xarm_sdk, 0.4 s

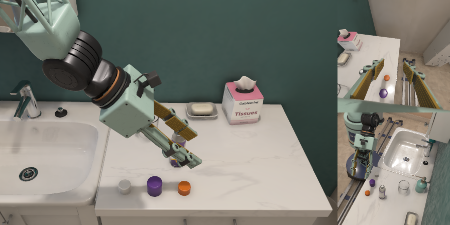R 670 350 239, 69 6 -73, 3 -100 -5, 75. Camera 596 -148 765, 3 76 -64, 100 -2 3
arm.set_servo_cartesian([670.2, 349.7, 238.9, -176.0, -43.3, -0.8])
arm.set_gripper_position(362)

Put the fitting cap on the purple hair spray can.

arm.set_servo_cartesian([602.1, 367.1, 168.8, -180.0, -30.1, 6.6])
